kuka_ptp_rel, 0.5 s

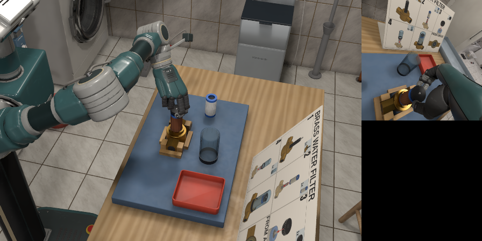R joints 120 0 -103 90 -85 105 -46, 489 92 166, 0 0 -100, 62 -78 0, 30, tips 15 23 124, 24 69 125, 6 68 125, -10 41 57, -22 41 52. Torso joints 605. Camera 628 -849 1061, -9 70 -70, 99 15 1

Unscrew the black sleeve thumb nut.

PTP_REL {A1 -4.31, A2 17.74, A3 5.54, A4 17.22, A5 -15.93, A6 -25.94, A7 -47.20}
GRIP(14.6)
SET_thumb({thumb_x -0.2, thumb_y 4.4, thumb_z -1.2})
SET_index({index_x -0.2, index_y -1.7, index_z -1.0})
SET_middle({middle_x 0.0, middle_y -1.8, middle_z -0.8})
SET_ring({ring_x 0.8, ring_y 1.3, ring_z -0.5})
SET_little({little_x -0.6, little_y 1.4, little_z -1.4})
